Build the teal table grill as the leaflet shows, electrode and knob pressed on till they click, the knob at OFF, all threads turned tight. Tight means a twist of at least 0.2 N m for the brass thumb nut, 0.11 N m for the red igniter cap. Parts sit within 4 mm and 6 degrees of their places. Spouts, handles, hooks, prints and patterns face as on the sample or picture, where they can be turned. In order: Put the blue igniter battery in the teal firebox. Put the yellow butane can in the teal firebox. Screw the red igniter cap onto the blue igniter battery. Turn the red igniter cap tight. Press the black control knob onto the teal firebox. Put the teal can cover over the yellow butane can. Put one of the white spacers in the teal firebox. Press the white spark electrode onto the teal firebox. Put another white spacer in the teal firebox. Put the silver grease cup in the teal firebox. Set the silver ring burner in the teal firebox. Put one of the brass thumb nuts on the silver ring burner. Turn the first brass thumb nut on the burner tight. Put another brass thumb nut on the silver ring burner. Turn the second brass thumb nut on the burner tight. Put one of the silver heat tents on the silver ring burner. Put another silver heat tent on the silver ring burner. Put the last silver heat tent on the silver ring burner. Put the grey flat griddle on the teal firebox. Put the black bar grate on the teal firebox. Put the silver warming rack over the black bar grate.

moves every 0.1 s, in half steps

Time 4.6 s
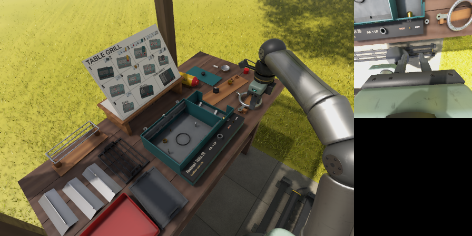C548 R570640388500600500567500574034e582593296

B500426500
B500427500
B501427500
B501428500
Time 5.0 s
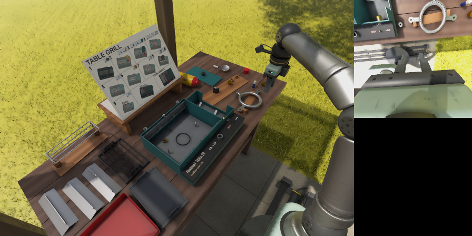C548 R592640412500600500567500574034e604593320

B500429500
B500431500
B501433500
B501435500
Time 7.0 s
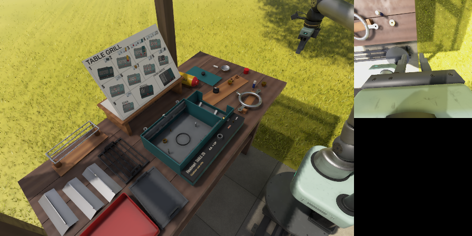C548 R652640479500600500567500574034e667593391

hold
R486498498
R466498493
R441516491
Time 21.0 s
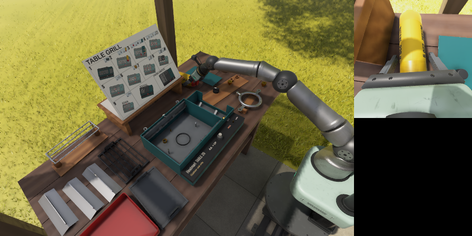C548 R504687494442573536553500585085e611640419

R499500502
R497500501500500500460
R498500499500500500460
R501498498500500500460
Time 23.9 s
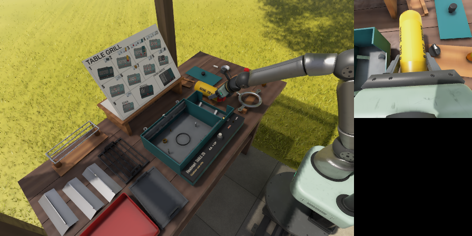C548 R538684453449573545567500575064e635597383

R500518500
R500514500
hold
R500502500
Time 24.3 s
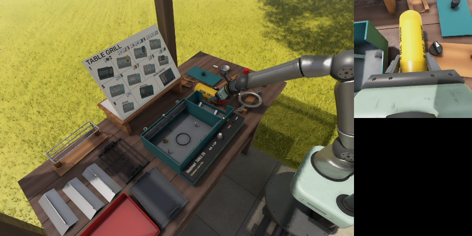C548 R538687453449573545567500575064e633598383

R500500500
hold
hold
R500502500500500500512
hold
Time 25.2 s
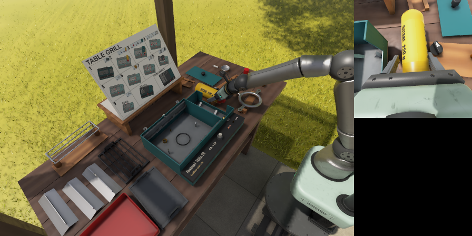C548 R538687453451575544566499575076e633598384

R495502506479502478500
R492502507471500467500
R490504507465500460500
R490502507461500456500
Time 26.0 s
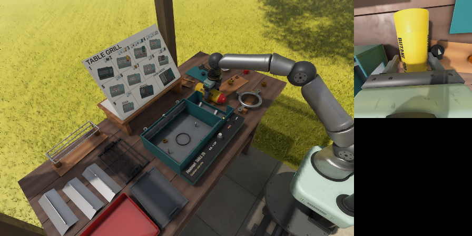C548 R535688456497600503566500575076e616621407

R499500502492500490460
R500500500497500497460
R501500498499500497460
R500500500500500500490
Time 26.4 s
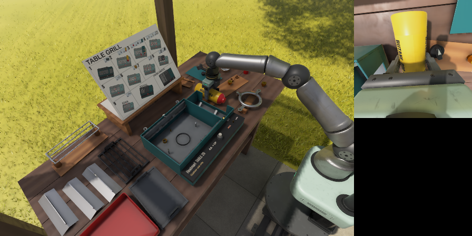C548 R535688456500600500566500575064e613626409

R500500500500500500490
R500500500500500500490
hold
hold
hold
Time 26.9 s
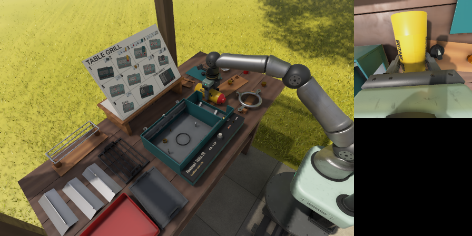C548 R535688456499600500566500575064e613625408

hold
R500500500498500499510
R500500500498500499506
hold
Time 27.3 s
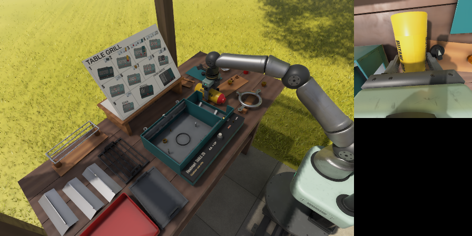C548 R535688456500600500566501575070e613626409

hold
R500500500499500502500
R500500500495500506500
R500498500489500510500
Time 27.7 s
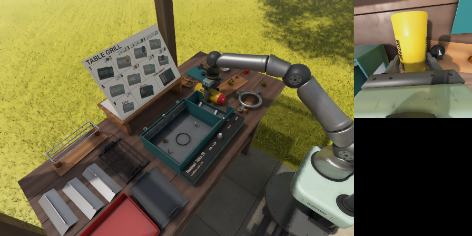C548 R535688456496600497566505575070e614625409

R501498498483500514500
R499500497480500515500
R499498497482500516500
R499500497485500513500
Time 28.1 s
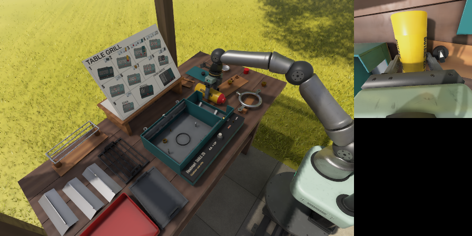C548 R535687455485598484565522573070e618625414

R500498500490500508500
R498500499494500504500
hold
hold
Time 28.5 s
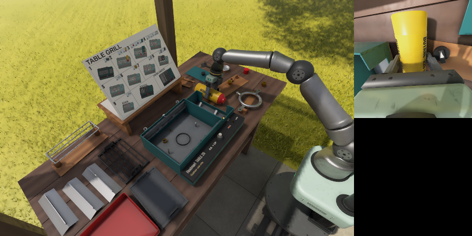C548 R535687455482596480564527572070e620626415

R502500501500500500460
R502500501500500500460
R500500500500500500490
R500500500500500500490
R500500500500500500490
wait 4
R500480500
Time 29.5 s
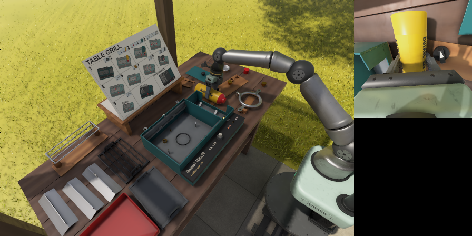C548 R535687455482596480564527572064e620626416

R500458500
R499430497503500497500
R498410490507500494500
R493394473510500493500
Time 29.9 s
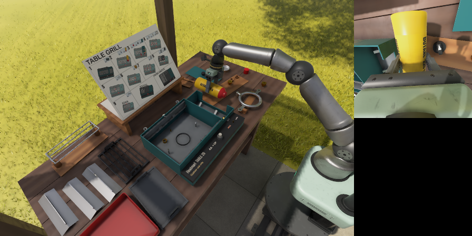C548 R535674454485597482565523573064e618625413

R488394453510500492500
R481418426510500492500
R476450403510500492500
R475478396508500493500
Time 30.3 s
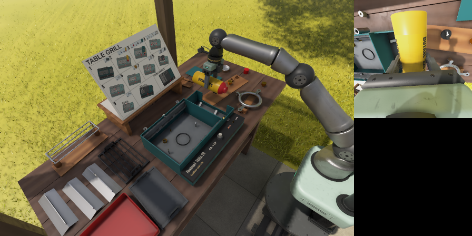C548 R531656439491599490566513574064e612620402

R474500403507500494500
R481518426
R488528449501500498500
R494528475e505494498
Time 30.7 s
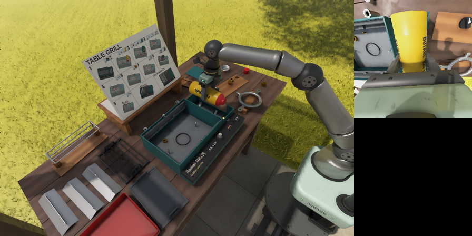C548 R526659422494600494566509574064e613615393

R497522492
R500510500
hold
hold
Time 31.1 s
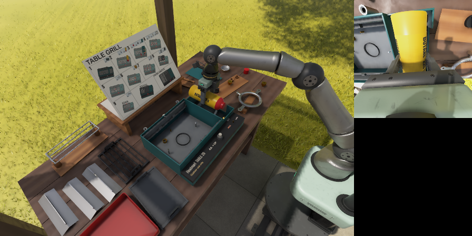C548 R526663421494600493566509574064e613615394

hold
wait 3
R500512500502498501500
R498528499
R500542500502500501500
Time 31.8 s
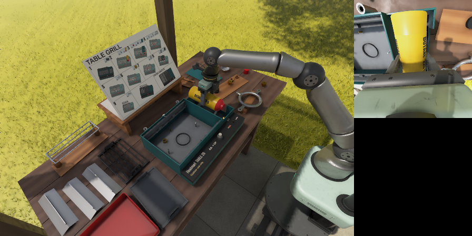C548 R525666421494600494566509575064e614614394

R500550500
R500554500
R500554500
R502544501
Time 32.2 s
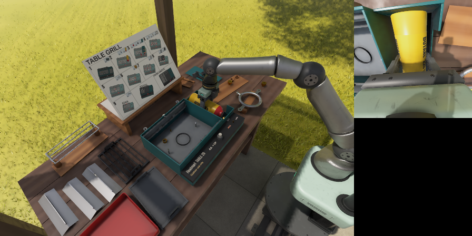C548 R525678421494600494566508575064e614614395

R502532501
R500520500
R500510500
R501504498
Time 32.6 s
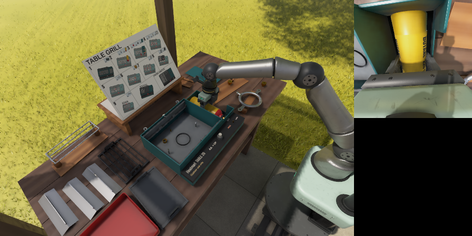C548 R525683421494600494566508575064e614615395

hold
hold
R500498500
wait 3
R500500500500500500510
hold
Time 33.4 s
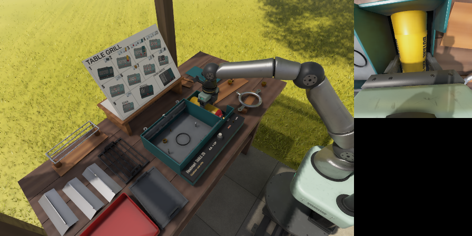C548 R525683421494600494566508575074e614615395

hold
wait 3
R500498500
R500492500e500492500
R500480500e500478500
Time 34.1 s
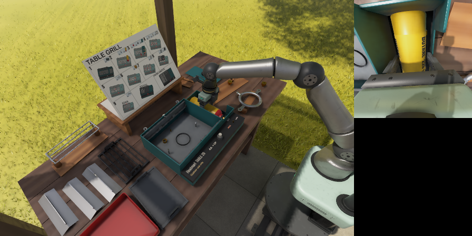C548 R525682421494600494566508575074e614614395

R500466500e500466500
R500458500e500460500
R500450500e500458500
R500450500e500458500
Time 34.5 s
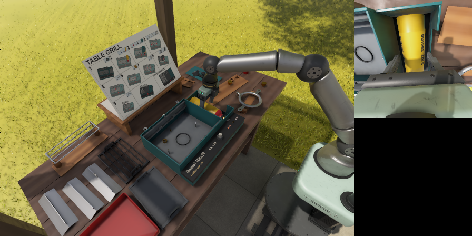C548 R525673421494600494566508575074e614606395

R500456500e500458500
R500460500e500458500
R500460500e500460500
R500460500e500460500
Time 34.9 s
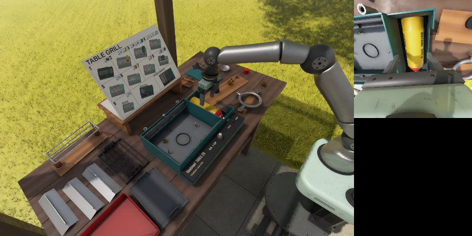C548 R525663421494600494566508575074e614597395

R500460500e500460500
R500462500e500460500
R500462500e500460500
R500460500e500460500
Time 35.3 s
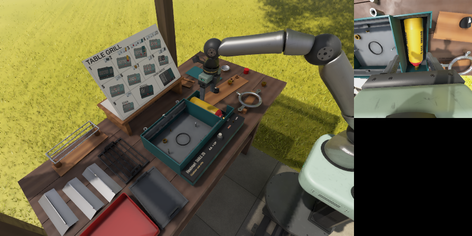C548 R525654421494600494566508575074e614588395

R500460500e500460500
R500460500e500460500
R500460500e500460500
R500460500e500460500
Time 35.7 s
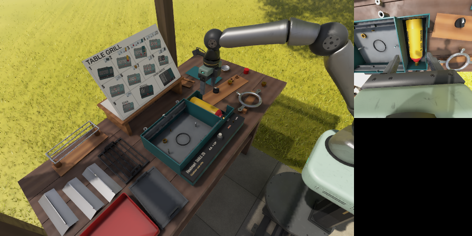C548 R525645421494600494566508575074e614579395

R500468500e499462502
R500478500e499466502
Re499482502
R500498500
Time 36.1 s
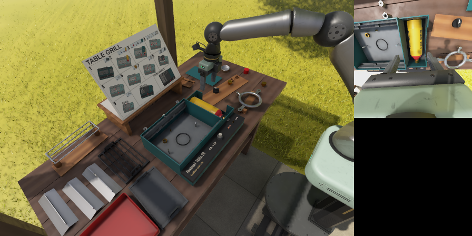C548 R525640421494600494566508575074e614572396

hold
hold
hold
R500516500
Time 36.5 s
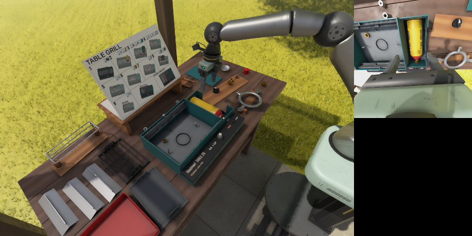C548 R525640421494600494566508575074e614572396

R500538500501500498500
R500562500502500496500
R500578500502500496500
R500580500503500497500
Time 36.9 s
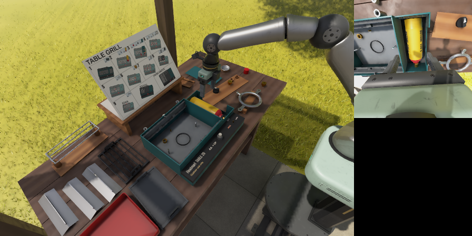C548 R525653421496600495566506575074e612575397

R500574500
R500566500
R500562500
R501558498
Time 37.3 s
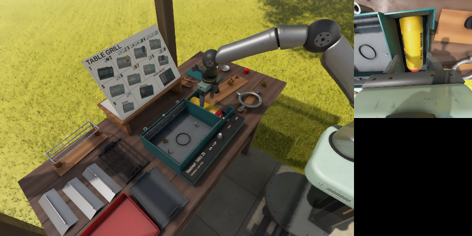C548 R525668421497600496566505575074e609579398

R500554500
R502546501
R500538500
R500528500
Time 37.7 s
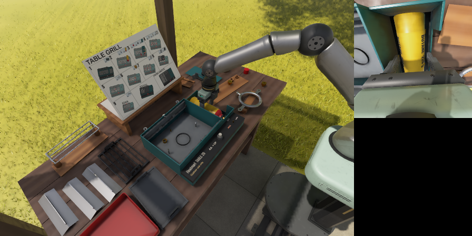C548 R525679421496600496566505575074e606582400

R500522500
R502512501
R500504500
hold
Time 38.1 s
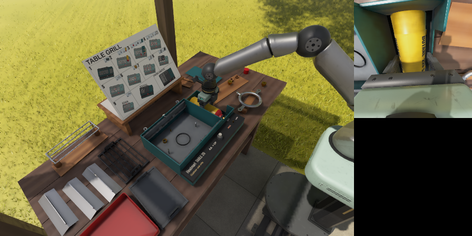C548 R526682421496600496566505575074e606584400

R500500500501500498487
hold
hold
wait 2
R500498500500500500496
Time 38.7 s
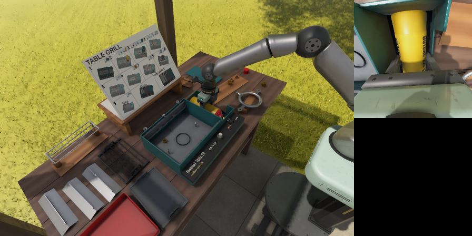C548 R526682421497600497566504575064e605584400

hold
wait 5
R500498500497500503500
R500498500494500504500
R500498500494500504500
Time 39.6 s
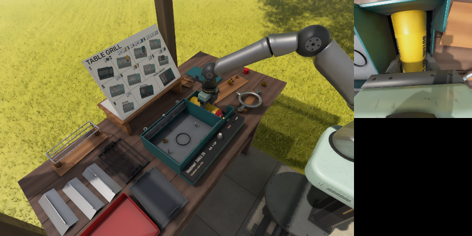C548 R526682421495600494566508575064e606584401

R498500499496500505500
hold
R500500500499500502510
hold
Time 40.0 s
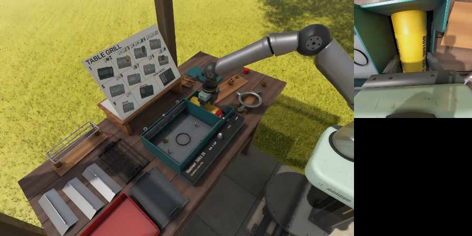C548 R525682421493600493566510575074e607583402

hold
hold
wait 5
R500502500
hold
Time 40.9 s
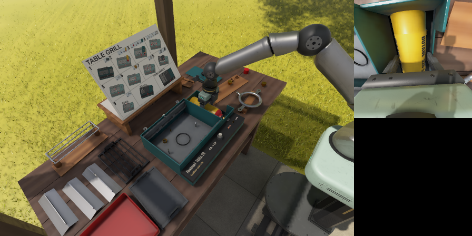C548 R525682421493600493566510575074e607583402

hold
hold
R500482500
R501462503
R503448503
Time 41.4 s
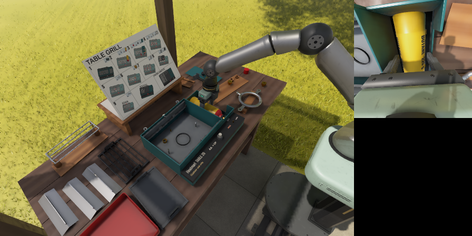C548 R526678421493600493566510575074e608582401

R506448507
R513452515500496500500
R524462529501488498500
R543474555501474498500
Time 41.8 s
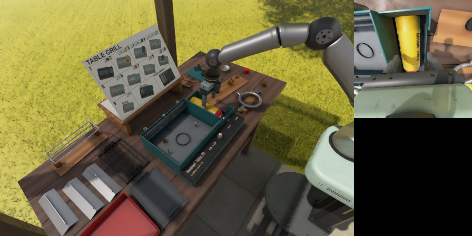C548 R529668425494600493563509577074e612577401

R561488578501460498500
R573498595501450498500
R578504599503444497478e548504555
R581506603504442500500
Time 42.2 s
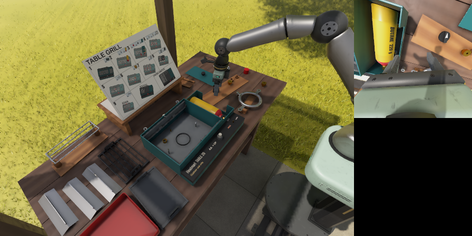C548 R544666444498600493531507595062e622577411

R582508605504442500500
R580510604503442499500
R580510604503442499500
R580508604504442500500
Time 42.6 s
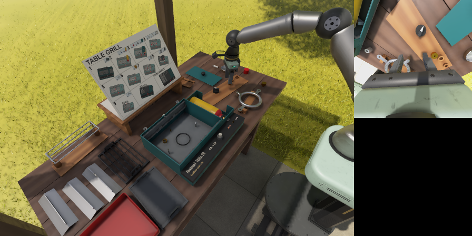C548 R563668466501600495488505599052e633580421

R581508603504444500500
R579508602504448502500
R578508604504450502500
R580510604504452502500
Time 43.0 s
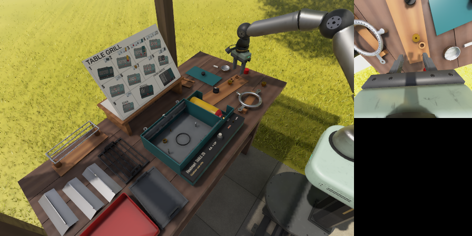C548 R581670489501600498450502586052e643585430

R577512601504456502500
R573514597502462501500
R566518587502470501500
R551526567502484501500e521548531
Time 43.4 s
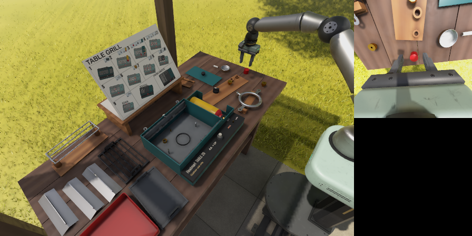C548 R597673509501600499427501568052e650595439

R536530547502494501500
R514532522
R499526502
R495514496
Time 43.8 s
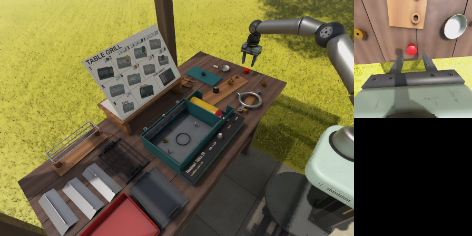C548 R602679515500600500425500566052e652601442

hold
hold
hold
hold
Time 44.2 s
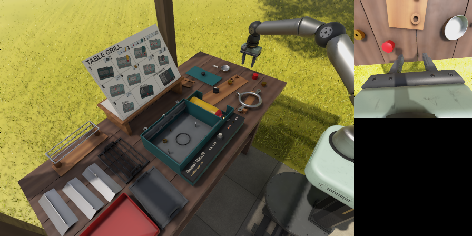C548 R602680515500600500425500567052e651601442

hold
hold
R508502488500494500500
R516506474500488500500
R525510463500484500500
